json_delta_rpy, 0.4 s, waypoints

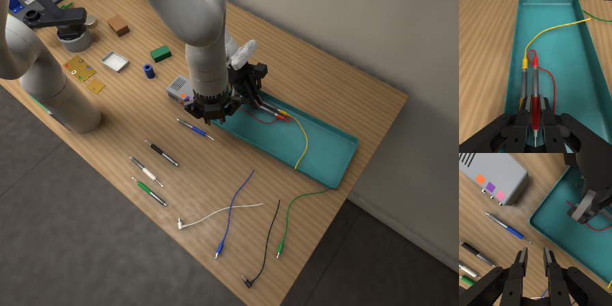R 447 -428 97, 0 3 -100, 100 -2 0, 26. L 570 -348 34, 48 -39 -79, -63 -77 0, 11. Camera 456 -775 654, 3 40 -92, 99 -12 -2

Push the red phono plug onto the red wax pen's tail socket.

{"right": {"position": {"x": -33.0, "y": 19.8, "z": -10.0}, "rotation": {"roll": 4.2, "pitch": -0.2, "yaw": 27.2}}, "left": {"position": {"x": 0.1, "y": 0.2, "z": -0.1}, "rotation": {"roll": 0.0, "pitch": 0.0, "yaw": 0.1}, "grip": 0.00}}
